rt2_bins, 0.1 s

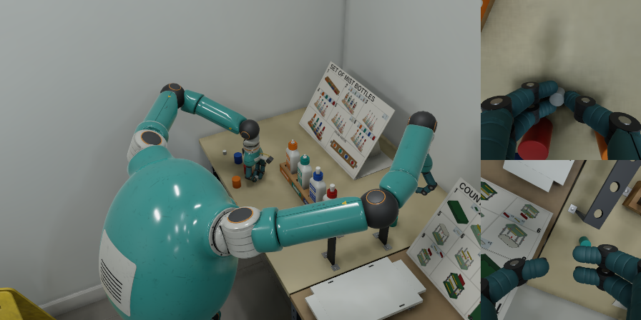R 586 -359 1033, 1 -1 -100, -21 98 -1, 22, tips 0 -20 129, 12 19 131, -12 19 130. L 462 216 797, 7 2 -100, -96 -28 -7, 5, tips 0 11 144, 12 -11 145, -12 -12 146. Base. Camera -435 -943 2078, 45 63 -63, 77 -63 -8

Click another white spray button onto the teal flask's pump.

0 128 128 128 128 128 128 210 128 128 128 128 128 128 128 128 128 128 128 129 128 128 128 255 128 128 128 128 128 128 128 128 128 128 128 128
